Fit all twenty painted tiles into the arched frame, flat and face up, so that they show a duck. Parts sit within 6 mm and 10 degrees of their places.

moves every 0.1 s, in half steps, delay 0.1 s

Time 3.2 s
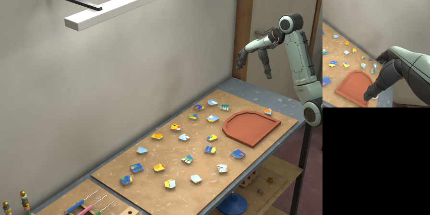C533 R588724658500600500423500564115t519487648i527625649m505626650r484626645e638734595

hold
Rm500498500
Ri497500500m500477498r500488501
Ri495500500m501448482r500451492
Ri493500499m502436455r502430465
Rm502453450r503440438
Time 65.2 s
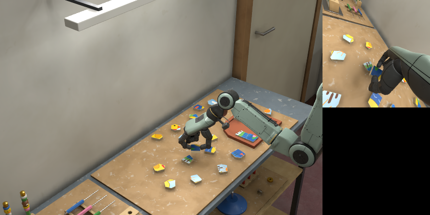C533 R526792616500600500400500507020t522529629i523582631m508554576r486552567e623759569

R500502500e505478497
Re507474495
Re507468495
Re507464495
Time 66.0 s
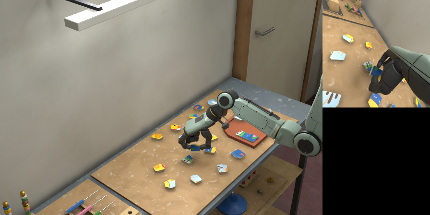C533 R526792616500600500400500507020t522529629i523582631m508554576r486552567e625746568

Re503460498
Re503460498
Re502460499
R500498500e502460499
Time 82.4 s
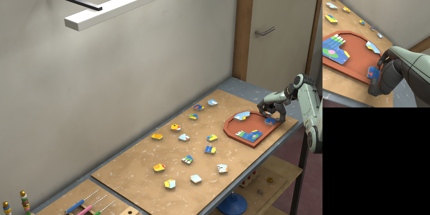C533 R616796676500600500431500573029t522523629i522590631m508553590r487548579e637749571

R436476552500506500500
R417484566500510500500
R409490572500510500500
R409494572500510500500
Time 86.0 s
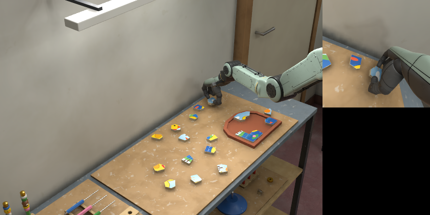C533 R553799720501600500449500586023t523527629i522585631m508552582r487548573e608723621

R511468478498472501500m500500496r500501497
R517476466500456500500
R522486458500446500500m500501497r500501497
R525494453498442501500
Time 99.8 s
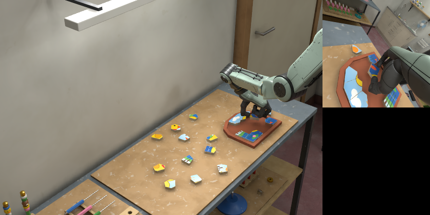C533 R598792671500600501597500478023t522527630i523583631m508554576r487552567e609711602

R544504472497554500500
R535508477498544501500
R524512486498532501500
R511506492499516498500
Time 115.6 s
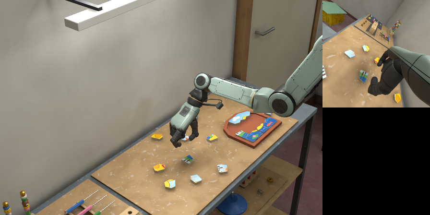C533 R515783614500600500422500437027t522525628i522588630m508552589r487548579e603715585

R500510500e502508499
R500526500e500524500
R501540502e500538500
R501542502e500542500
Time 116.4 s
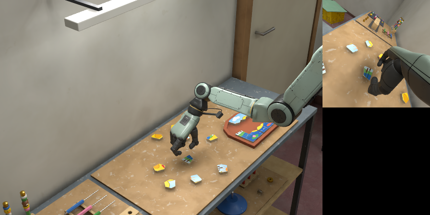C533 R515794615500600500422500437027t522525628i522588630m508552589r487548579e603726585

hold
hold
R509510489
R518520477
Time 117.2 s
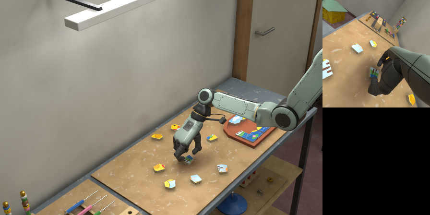C533 R519799611500600500422500437027t522525628i522588630m508552589r487548579e606728582

R498514501t500505500i500495500
R500506500
Rt500504500i501495500
Rt500503500i501496500
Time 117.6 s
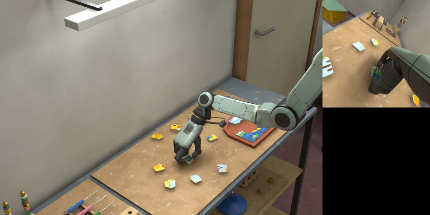C533 R519802611500600500422500437021t522528628i523584630m508552589r487548579e606728582

Rt500498500i500499500
Rt500501499i500497499m500500498r500500499
Rt500503498i500496498m500500496r500500496
Ri501495498
Rt500506499i501493498m500500496r500500496
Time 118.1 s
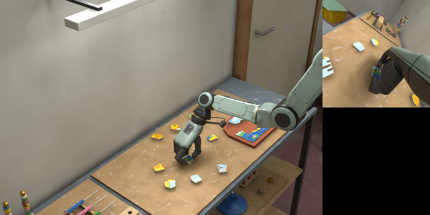C533 R519802611500600500422500437020t522528628i523583630m508552587r487548578e606728582

R500496500t500505499m500500496r500500497
R500490500m500500496r500500497
R500480500m500500496r500501497
R504470502500502500500
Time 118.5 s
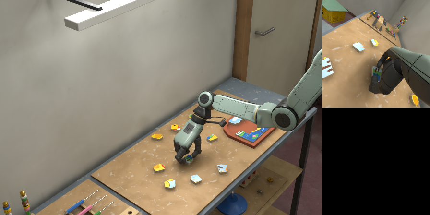C533 R519801611500600500422500437020t522528629i523583631m508552582r487549573e606728582

R519468516500510500500m500500496r500501497
R540470533500518500500
R564478553500530500500m500501497r500501497
R582486567499538498500
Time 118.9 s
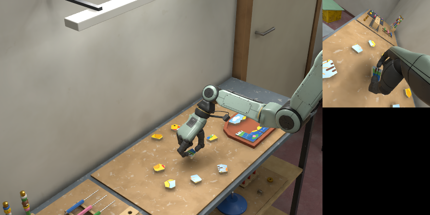C533 R523794614499600500418500443020t522528629i523583631m508552578r487550570e611730581

R590492571499540498500
R591496573502542499500m500501499r500501499
R589498574502542499500
R589500574500542497500
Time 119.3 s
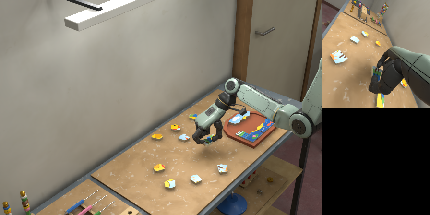C533 R542792629499600500405499470021t522528629i523583631m508554576r487551568e623733576

R589500574500542497500
R589500574502542499500
R589502574502542499500
R589502574500542497500
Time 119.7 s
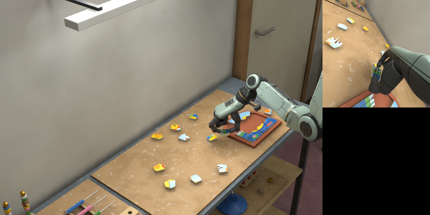C533 R562792646499600500400499502021t522528629i523583631m508554576r487551567e630734573

R589502574500542497500
R590502576502542499500
R590504576502542499500
R589504574500542497500
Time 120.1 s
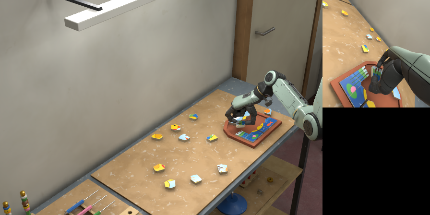C533 R581792662499600499406499533021t522528629i523583631m508554576r487551567e633735573

R588504573500542497500
R583506569502540499500
R566510556502532499500
R546510538500522497500
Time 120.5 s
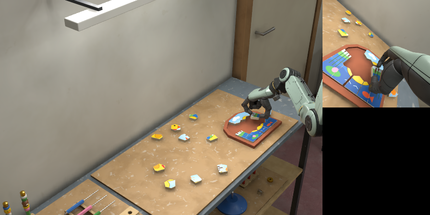C533 R601793677499600499421499561021t522528629i523583631m508554576r487551567e635734578

R524506520
R507502507
hold
R500500500502500499500
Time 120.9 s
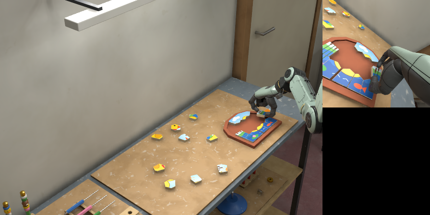C533 R607794683500600499427500568021t522528629i523583631m508554576r487551567e636733580

hold
R498504501
R497510500
R497514500
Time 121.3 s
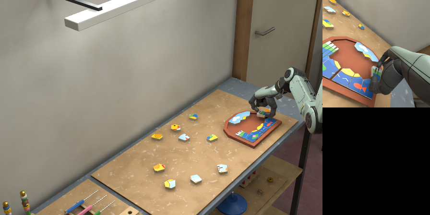C533 R607795683500600500427500568021t522528629i523583631m508554576r487551567e636733580

R500514500
R500512500
R500512500
R504508499
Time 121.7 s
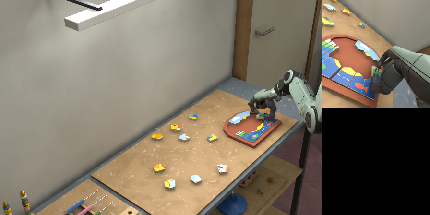C533 R607798683500600500427500568021t522528629i523583631m508554576r487551567e636733580

R507506500
R506504498
R504500499t500504498i501495498
Rt500501499i500498499
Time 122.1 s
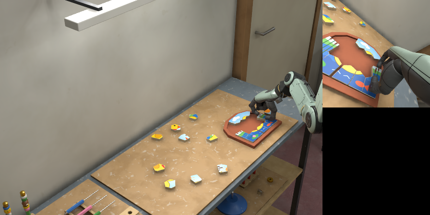C533 R608799683500600500427500568021t522528629i523583631m508554576r487551567e636733580

R502500499t500499500i500501500
hold
Rt500498500i500501500
Rt500498500i500503500m500499502r500499502
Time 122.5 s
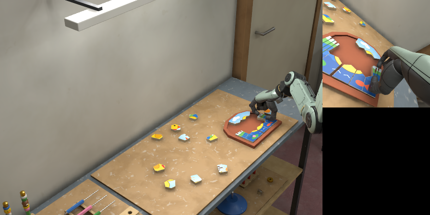C533 R608799683500600500427500568022t522528629i523583631m508554576r487551567e636733580

Rt500498500m500499507r500498506
Rr500499506
Rm500500507r500499507
Rm500500507r500499506
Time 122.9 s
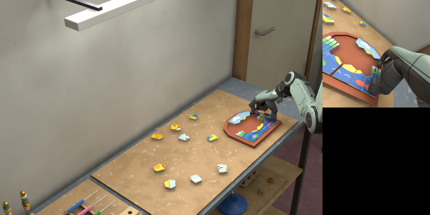C533 R608799683500600500427500568025t522526629i523586631m508553581r487550572e636733580

Rm500499506r500499505
Rr500499503
Rm500500502r500500502
R500498500
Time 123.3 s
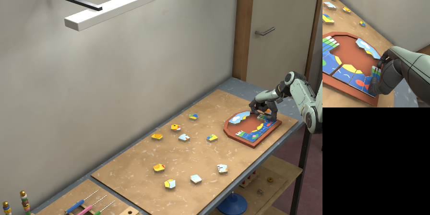C533 R608799683500600500427500568025t522525629i523586631m508552589r487548579e636733580

R500488500
R502476503500498500500t500501500
R511468522500488500500i500499500
R523470543500478500500
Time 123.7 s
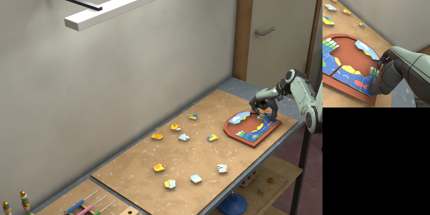C533 R609796683500600500426500567025t522526629i523586631m508553589r487549580e636733580

R530484560500470500500
R536494568500466500500
R534500566500466500500
R529508555500472500500
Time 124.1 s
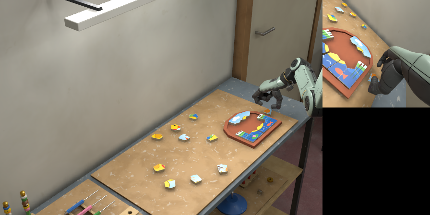C533 R616793697500600500412500548024t522526629i523585631m508553589r487549580e639728598

R520510539500480500500
R510506518500490500500
hold
hold
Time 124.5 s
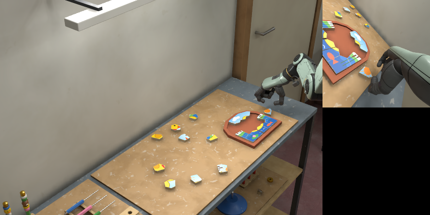C533 R619795704500600500407500536024t522526629i523585631m508553589r487549580e642719614

hold
R494510485
R488520472
R489524474
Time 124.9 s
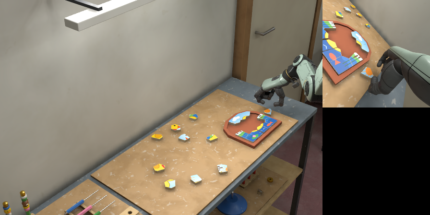C533 R619796701500600500407500536024t522526629i523585631m508553589r487549580e642720612

R494522485
R498522494
R499520498t500502500i500498500
R498512501t500505500i500495500
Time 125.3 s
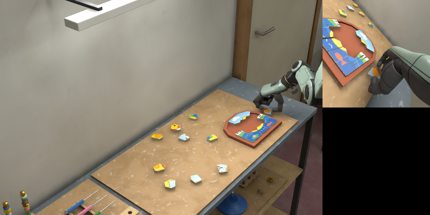C533 R617801698500600500407500536024t522526629i523585631m508553589r487549580e641722609

R500504500
R500502500t500504500i501495500
Ri501495500
Rt500502500i501495500
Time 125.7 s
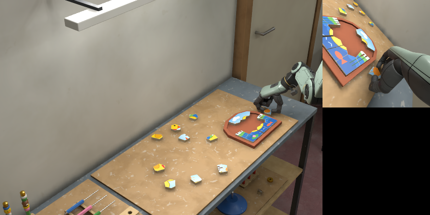C533 R617802698500600500407500536016t522531629i523580631m508553589r487549580e641722609

Rt500498499i500499499
Rt500501498i500498498m500500498r500500498
Rt500504498i500496498m500499496r500500496
R500498500t500505498
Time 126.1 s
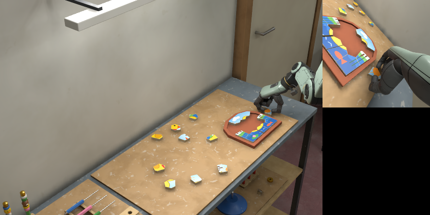C533 R617802698500600500407500536016t522530629i523578630m508553588r487549579e641722609

R500494500t500506498i501494498m500500496r500500496
R500488500i501493498m500500496r500500497
R500480500i501492497m500500496r500500497
R499472498500502500500m500500496r500501497
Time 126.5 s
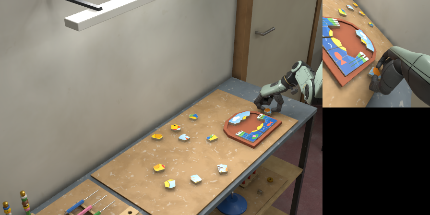C533 R617801698500600500407500536015t522532629i523579631m508552583r487549574e641722609

R494468495500512500500
R485470489500526500500m500500496r500501497
R477476482500544500500
R472484478500554500500m500501497r500501497
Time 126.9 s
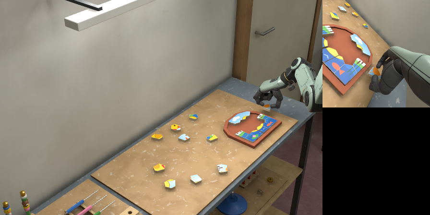C533 R615794697500600500413500550015t522532629i523579631m508552579r487550570e640726603

R469492477500556500500
R471496479500556500500
R472498481500554500500m500501499r500501499
R473498482500550500500
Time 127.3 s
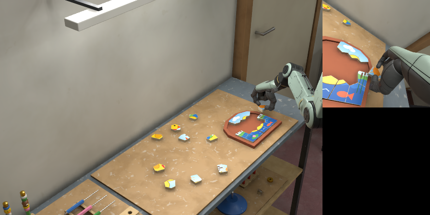C533 R609792692500600500442500581015t522532629i523579631m508553576r487551568e636732586

R475500481500548500500
R475500481501548502500
R475500481500548500500
R476500483500546500500
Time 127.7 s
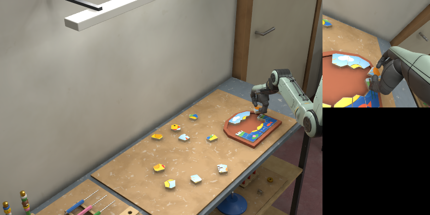C533 R603792688500600500476500597016t522532629i523579631m508554576r487552567e633734577

R476500483500546500500
R476500483500546500500
R475500481500548500500
R475500481500552500500
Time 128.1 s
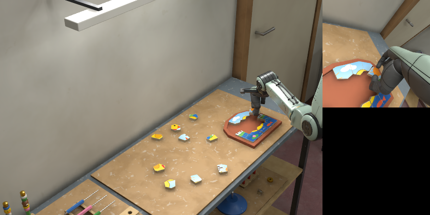C533 R598792684500600500511500599016t522532629i523579631m508554576r487552567e631734573

R472500481500554500500
R469500480499556498500
R468500479497558500500
R468500479498562501500
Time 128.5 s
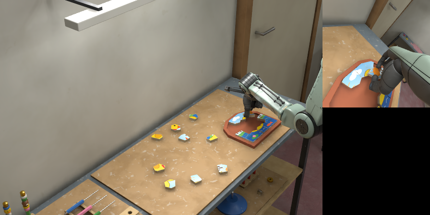C533 R592792680500600501551499586016t522532629i523579631m508554576r487552567e626734577

R468500479498562501500
R467500477497562500500
R467500477497564500500
R467502477497564500500
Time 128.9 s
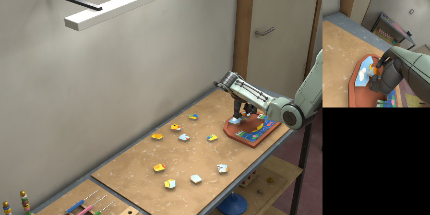C533 R584792675500600501585500553016t522532629i523579631m508554576r487552567e616730586

R467502477497562500500
R467502477498562501500
R467502477497564502500
R468504476497562502500
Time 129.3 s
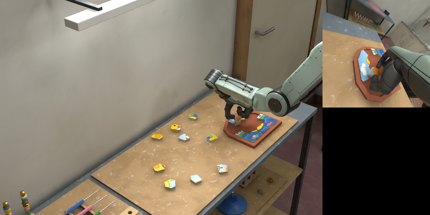C533 R577792670500600502600499508016t522532629i523579631m508554576r487552567e604722596

R471504479496558501500
R477508485496546501500
R485508489497532502500
R493506493498516504500
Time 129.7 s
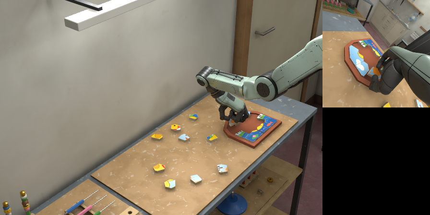C533 R571794665501600501595499469016t522532629i523579631m508554576r487552567e594713607

hold
R500498500498500501500
hold
hold
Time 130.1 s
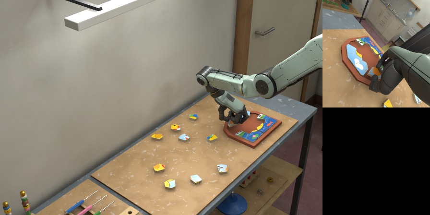C533 R571794665500600500594500465016t522532629i523579631m508554576r487552567e593711609

R501506502500502500500
R501512502
R501514502
R500514500
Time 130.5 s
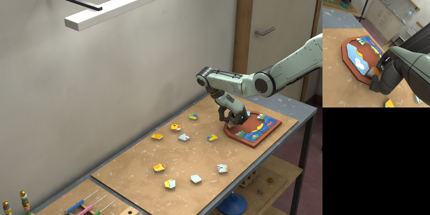C533 R571796665500600500593500464016t522532629i523579631m508554576r487552567e593710610

R500514500
R498512501
R496510505
R495510506
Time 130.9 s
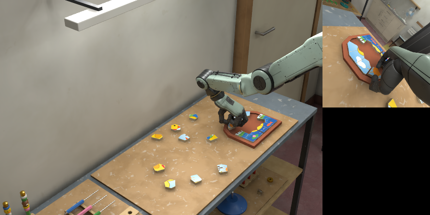C533 R571799665500600500593500464016t522532629i523579631m508554576r487552567e592708612

R496506505
Rt500504498i501494497
R498500501t500501499i500498499
Rt500499500i500501500
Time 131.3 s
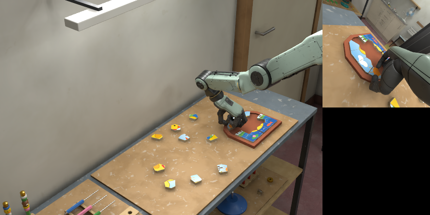C533 R570800666500600500593500464016t522532629i523579631m508554576r487552567e589705614

hold
Rt500498500i500501500
Rt500498500i500502500
Rt500496500i499504500
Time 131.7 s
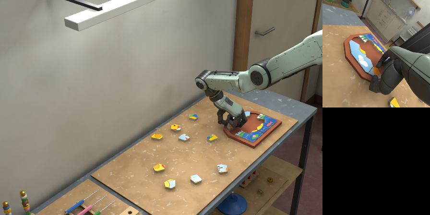C533 R570800666500600500593500464018t522530629i523580631m508554576r487552567e589704615

Rt500498500i499504500m500499502r500499502
Rm500499507r500498506
Rt500501500m500498509r500497508
Rm500499509r500498508
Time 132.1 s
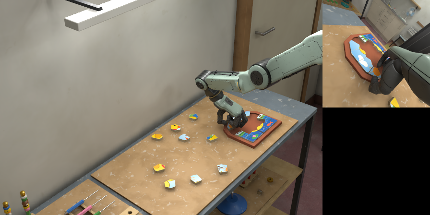C533 R570800666500600500593500464022t522528629i522584631m508553580r487550571e589704615

Rm500500507r500499506
hold
Rr500500502
Ri500499499
R500498500m500500501
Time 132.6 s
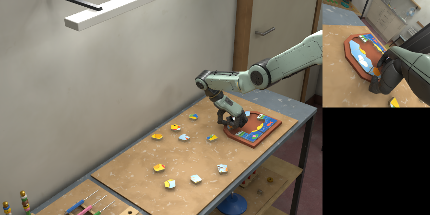C533 R570800666500600500593500464021t522529629i522584631m508552589r487548579e589704615

R500486500
R499476498t500498500i500502500
R498476487500490500500t500495500i499505500
R497480475500478500500t500494501i499506501
